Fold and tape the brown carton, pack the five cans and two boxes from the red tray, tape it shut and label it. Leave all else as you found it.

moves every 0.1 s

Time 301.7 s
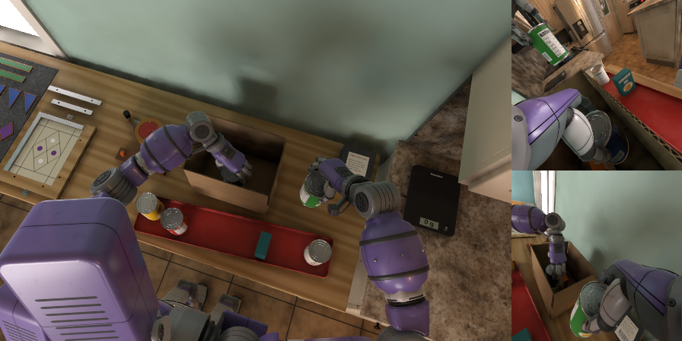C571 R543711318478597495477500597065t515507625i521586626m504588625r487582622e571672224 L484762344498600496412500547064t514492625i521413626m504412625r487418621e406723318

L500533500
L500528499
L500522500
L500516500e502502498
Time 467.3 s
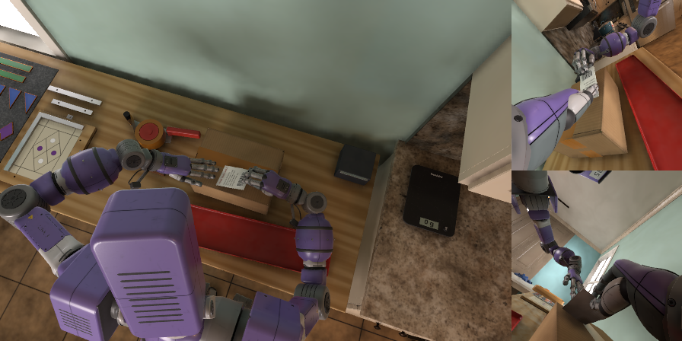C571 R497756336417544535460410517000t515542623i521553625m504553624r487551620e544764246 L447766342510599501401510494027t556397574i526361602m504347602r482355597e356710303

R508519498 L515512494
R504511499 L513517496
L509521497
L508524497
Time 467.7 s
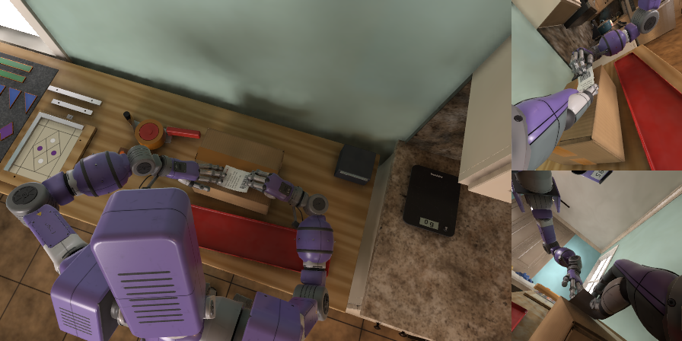C571 R498760335417544535459410517000t515542623i521553625m504553624r487551620e543764246 L452774340510599501401510494028t556397574i527359600m504347602r482355597e359714306

R500500500 L506518498i500501500
L503512498i500498497
Lm501502503
hold
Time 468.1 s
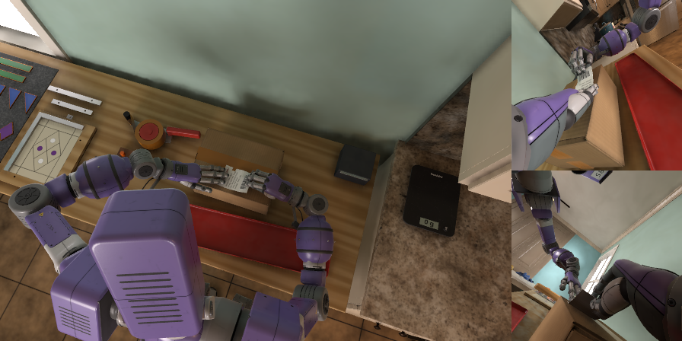C571 R498760335417544535459410517000t515542623i521553624m504553624r487551620e543764246 L453776340514599501401514493032t556397574i526356596m503343598r482355596e359716305

Li501500499m502503504
Li501501499m502505506r501501502
Li501504503
Li501501499m502506507r501502503
Li501501498m501506507
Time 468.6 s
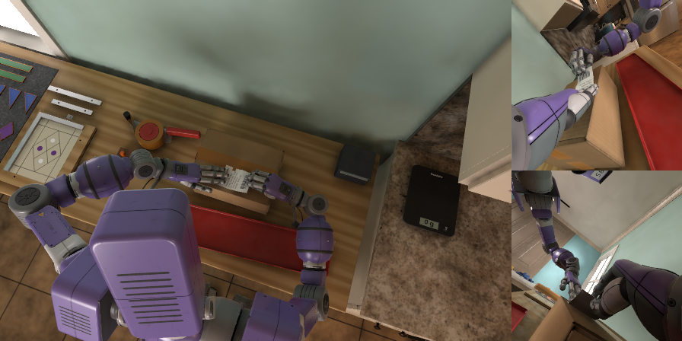C571 R498760335417544535459410517000t515542623i521553624m504553624r487551620e543764246 L453776340515599502401515493031t556397574i527356597m504344599r482355597e359716305

Li501500497m501507508
R501500501
Li501500498m502508509r500501501
Li500499500
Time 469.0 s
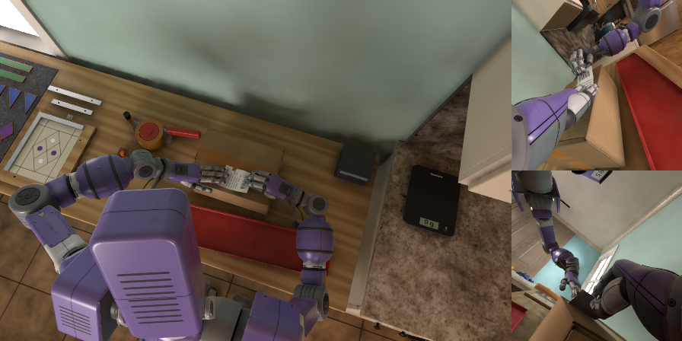C571 R498760335417544534459410517000t515542623i521553624m504553624r487551620e543764246 L453776340514599502401515493031t556397574i528356594m504344599r482355597e359716305

Li500498500m502509510
Rt500507498i500495498m500497498 Li499499501m502510511r501502502
Rt500502499i500498499m500499499 Li499502503
Rt500499500i500501500m500501500 Lm502511512
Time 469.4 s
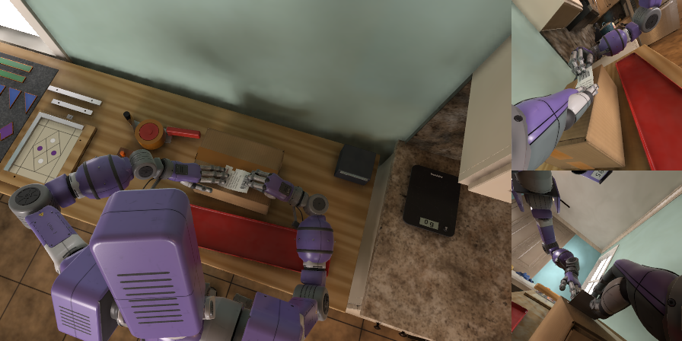C571 R498760335417544534459410517000t515541624i521553624m504554624r487551620e543764246 L453776340514599502401515493031t556397574i527356595m504344599r482355597e359716305

Ri500501500m500501500r500502500
Rt500498500i500502500m500502500r500503500 Lm502512512
Rt500497500i500503500m500503500r500504500 Li500501502m502512512
Rt500493500i500506500m500506500r500508500 Lm502512513
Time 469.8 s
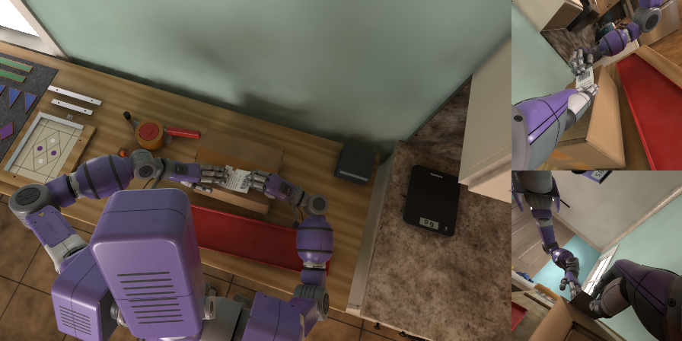C571 R498760335417544534459410517002t515539624i521556624m504556624r487555620e543764246 L453776340515599502401515493031t556397574i527356596m504345600r483356598e359716305

Rt500490501i500507501m500507501r500509501 Lm502512513
Rt500490501 Lm502513513
Rt500492501i500503501 Lm502512513r500501501
Rt499495500
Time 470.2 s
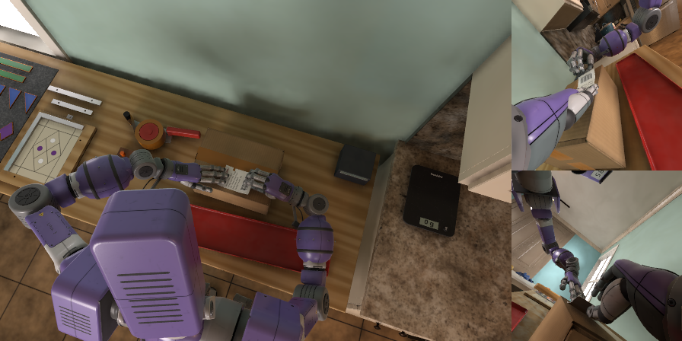C571 R498760335417544534459410517019t515528625i521562626m504562625r487563621e543764246 L453776340515599502401515493031t556397574i527356597m504345600r482356598e359716305

Ri500501500m500501500r500501500 Lm502513513
hold
Rt499500500 Lm502514513
Rt500501500
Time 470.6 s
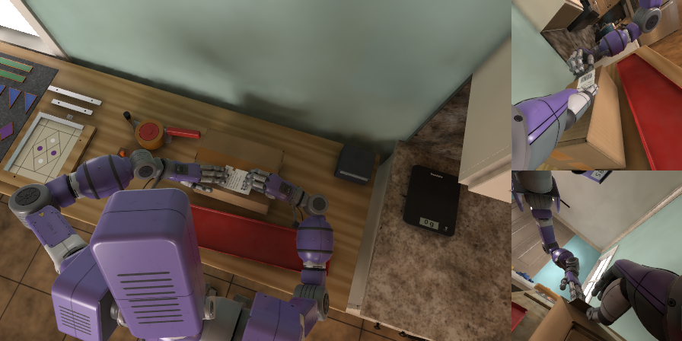C571 R498760335417544534459410517022t515526624i521563625m504563625r487564621e543764246 L453776340515599502401515493030t556397574i527356597m504346601r482356598e359716305

R501500500t500502500 Lr500500501
R504498499t500503500
R507497498 Li499501501
R511497497t500503499 Lm502514514r500499500
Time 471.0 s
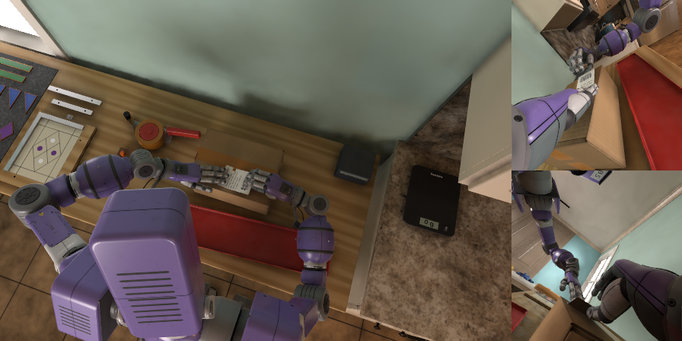C571 R499760335417544534459410517020t515528625i521563625m504563625r487564621e544764246 L453776340515599502401515493030t556397574i527356597m505345600r482355598e359716305

R515497496500501500500t500504499
R517498495 Lm501515514
R516498495e510496495 Lm499516515r500501501
R518497495e512495495 L502507499r501500500
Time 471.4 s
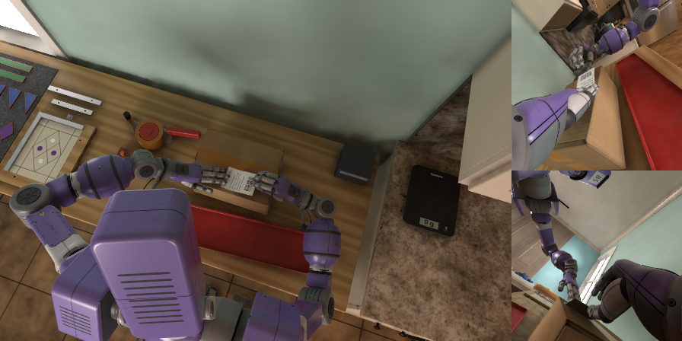C571 R506759333417544535460410517017t515531624i521563625m504563625r487564621e547763244 L454776340515599502401515494030t556397574i526356597m506346600r482356599e360716306

R520497494t500499500 L508507498i501501501m498516515r501500500
R524495493t500499500 L516507497i501501501r501499499
R528493492 L523507496i501500500m498516514r500498497
R528490492 L525507495m499515514
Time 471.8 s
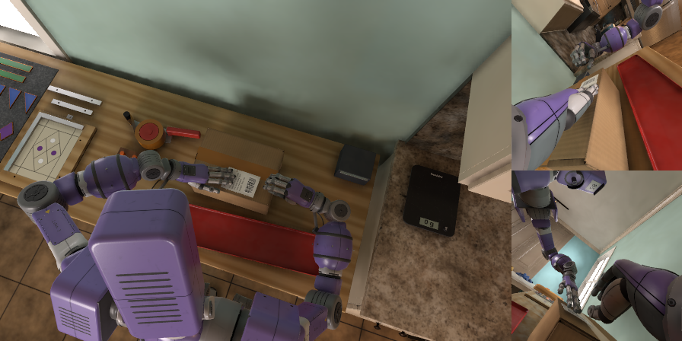C571 R516756329417544535459410517018t515530624i521563625m504563625r487564621e551761241 L461775339516599502402516493028t556397574i527357598m503349604r483356599e363718308

R524486493 L524508494i500499499m500515514r499498497
R520483494 L523508493m502514513r499498497
R520481495 L522509492m503512512
R519482495 L521510490m504511510
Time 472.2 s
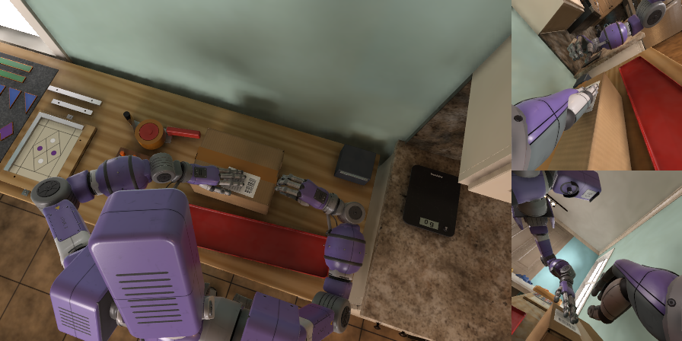C571 R524749327418544535459410517018t515530624i521563625m504563625r487564621e556758240 L470775337517599503402517493028t556397574i527356597m499349605r482357600e368722312

R518482495 L518509488m505510509e519505514
R511488497 L506508485
R505495499 L493508483m509510510
R501499500 L480508489m512510510r500499498
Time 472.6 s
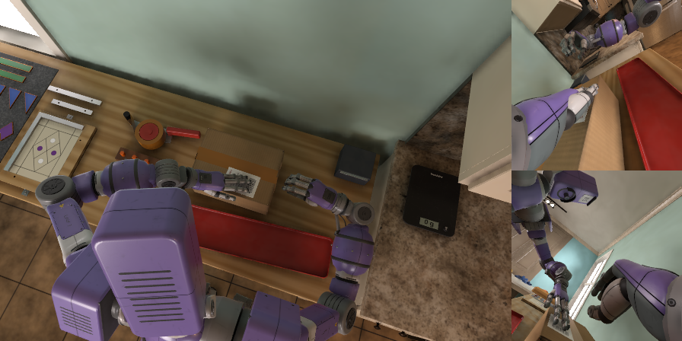C571 R528745326417544535459410517018t515530624i521563625m504563625r487564621e559756239 L472776332515599502401515493030t556397574i527356597m499347601r482356599e370722313

Re502497499 L471507500m512511511r500499498
L466507507m509512512r500499498
L464507510r500499497
L462507511m502513513r500499497
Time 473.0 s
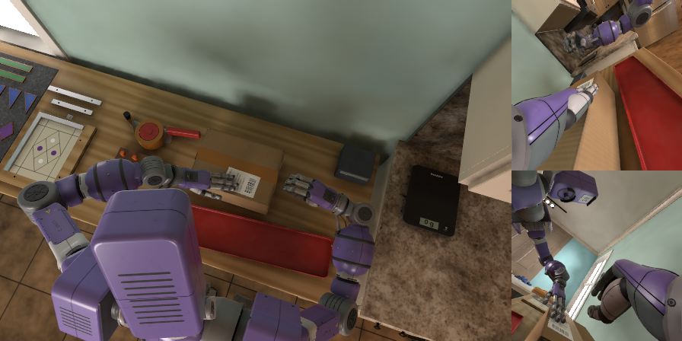C571 R528745325417544535460410517018t515530624i521563625m504563625r487564621e560755239 L459776335514599502401514494031t556397574i527356596m512345600r483355598e362718308

L465506511m501513514r500499497
L476506507m499514514r499500497
L488506503m497513514
Li500501501m495513513r499502499
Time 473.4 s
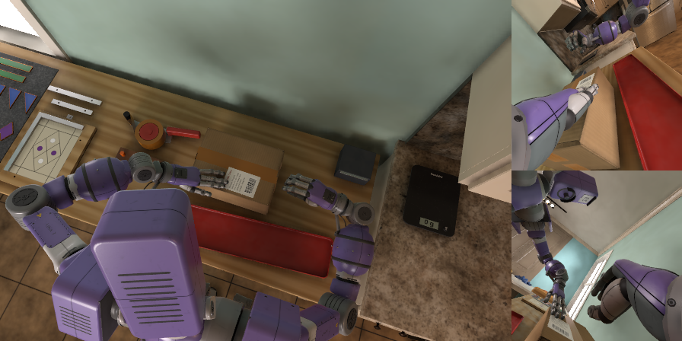C571 R528745325417544535460410517018t515530624i521563625m504563625r487564621e560755239 L453776337514599501401514494031t556397574i527356596m513344599r482355596e358715304

Lm494514514
Li499502502m494514514r500499500
Lm493516516r500498500
Lm492517516r500499501
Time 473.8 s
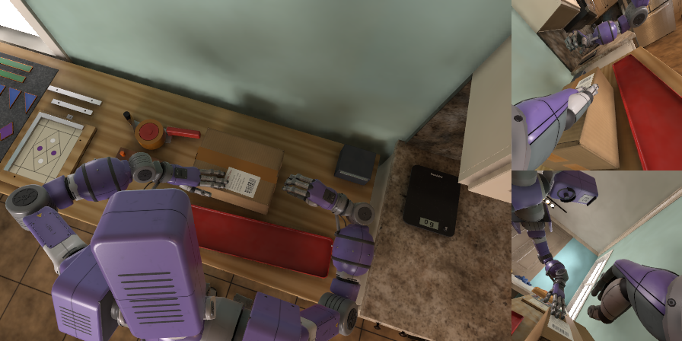C571 R528745325417544535460410517018t515530624i521563625m504563625r487564621e560755239 L453776337514599501401514495031t556397574i526356596m511344599r482354595e358715304

R499501501 Lm492517517r500501502
L495506502i501502503m492518517
Lm491518517
Lm491519517
Li501501501m490519517
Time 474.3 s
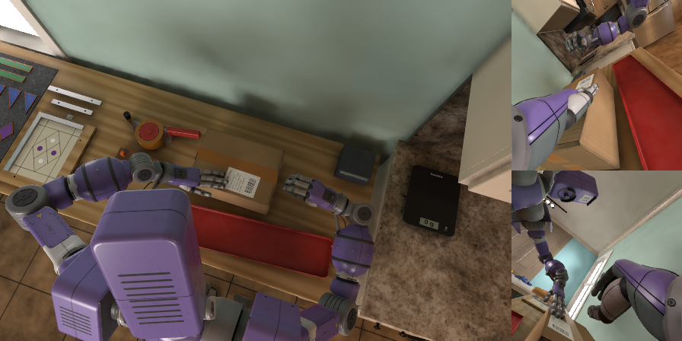C571 R528745325417544535459410517018t515530624i521563625m504563625r487564621e559755239 L453776336514599502401514495030t556397574i526356597m509346600r482355597e358715304

R500499501t500494500i500506500m500506500r500506500 L491496502i501502502m489519517
R501498500t500488500i500512500m500512500r500512500 L484477501m489519517
R504494499t500484500i500516500m500516500r500516500 L476462500i501500500m492518515
R508488497t500483500i500517500m500517500r500517500 L469460498i500499499m498506505
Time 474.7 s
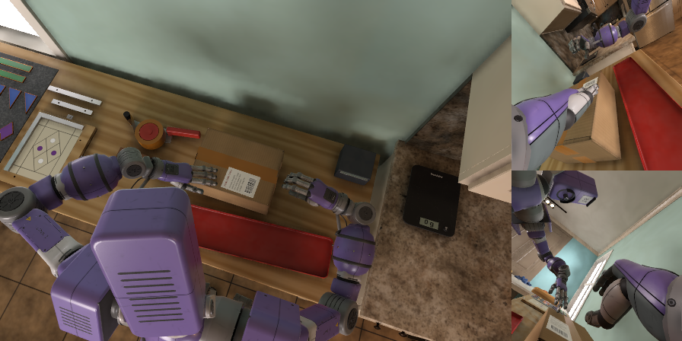C571 R529743325417544535460410517045t515517624i521577626m504577625r487578621e560755239 L445765337511599501401511494020t556397574i527358598m497364617r482355597e354710301

R514482495t500485500i500515500m500515500r500515500 L463463497m505487490
R517479494t500490500 L459468498m507483486
R519477494 L456469499i500500499m506487488
R519475494 L455470499m503494494
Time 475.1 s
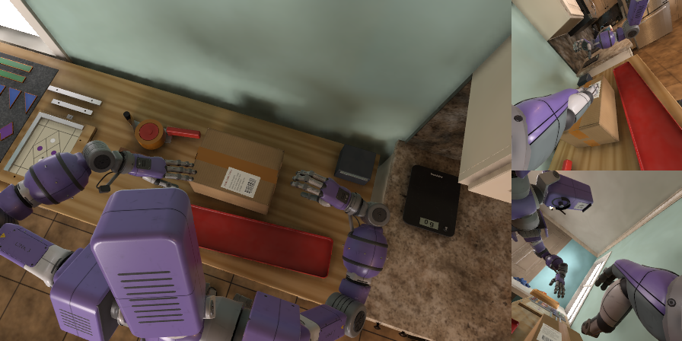C571 R536734323417544535459410517069t515505624i521589626m504589625r487590621e564751238 L428751335511599501401511494029t556397574i527357597m504348604r482355597e346698289

R519475494 L455471499
R519476493e513487499 L455471499
R514482495e510489499 L465478499
R507490497e505494500 L482489500e497498490
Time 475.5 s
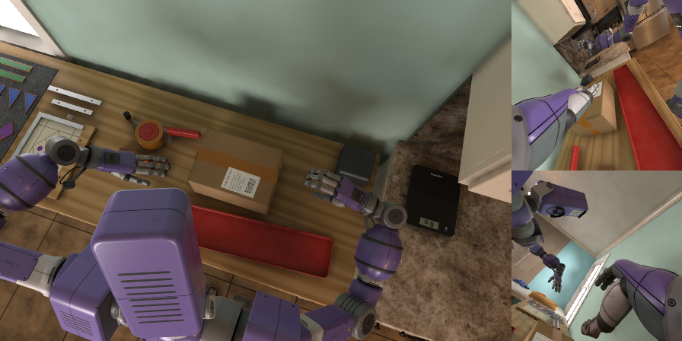C571 R543725320417544535459410517070t515504624i521589626m504589625r487590621e569746238 L412740335511599501401511494030t556396574i527357597m505346602r482355597e342689276

Re501499500 L496498501
R500501501
hold
hold
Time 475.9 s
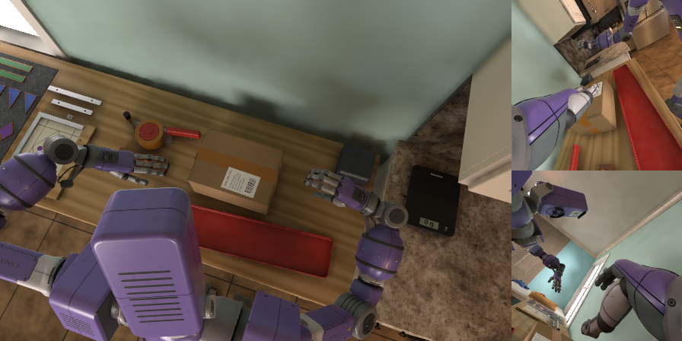C571 R543725320417544535459410517070t515504624i521589626m504589625r487590621e569746238 L412740335510599501401510494030t556396574i527357597m505346602r482355597e342690276

hold
hold
R500501499
hold
hold
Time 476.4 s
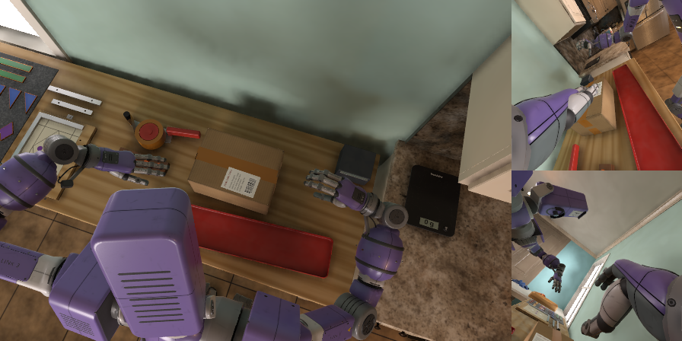C571 R543725320417544535459410517070t515504624i521589626m504589625r487590621e569746238 L412741335510599501401510494030t556396574i527357597m505346602r482355597e342690276

hold
L500500500
hold
hold
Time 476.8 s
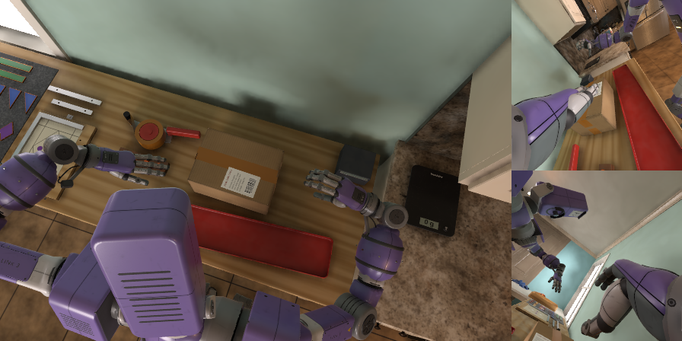C571 R543725320417544535459410517070t515504624i521589626m504589625r487590621e569746238 L412741335510599501401510494030t556396574i527357597m505346602r482355597e342690276

hold
hold
hold
hold
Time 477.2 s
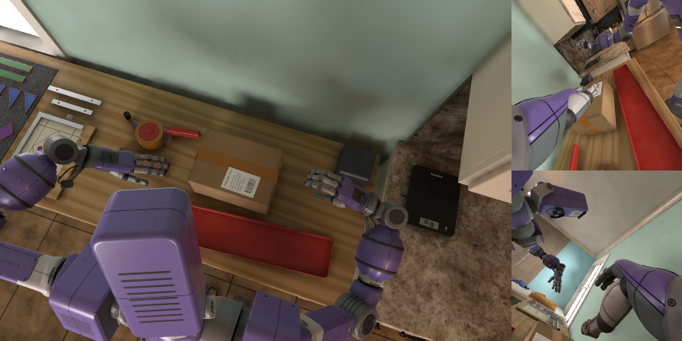C571 R543725320417544535459410517070t515504624i521589626m504589625r487590621e569746238 L412741335510599501401510494030t556396574i527357597m505346602r482355597e342690276

done
